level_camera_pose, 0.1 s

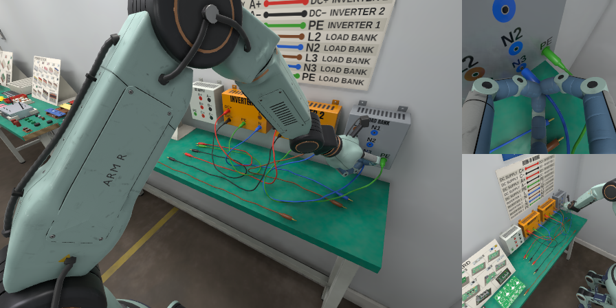R 351 401 485, 80 56 22, -3 40 -92, 0, tips 0 -5 130, 8 4 134, -9 4 134. Camera 519, -4 58 81, 100 6 0
R588600371580556522497540408000t500500500i500500500m500500500

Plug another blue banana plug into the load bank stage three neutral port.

R589600373580556522498540408003t500510492i481490483m519490483
